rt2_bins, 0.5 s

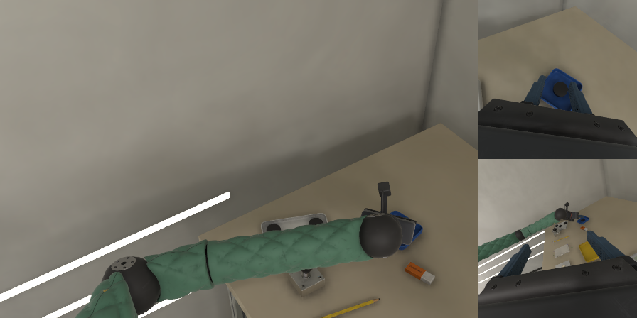R 784 -127 287, 21 96 -16, 93 -25 -26, 110. L 1033 373 53, 70 34 -62, 44 -90 0, 46. Camera 268 -136 1102, 42 60 -68, 76 -64 -9

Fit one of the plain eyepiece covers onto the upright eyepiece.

0 128 128 128 128 128 128 0 66 177 138 127 129 95 148
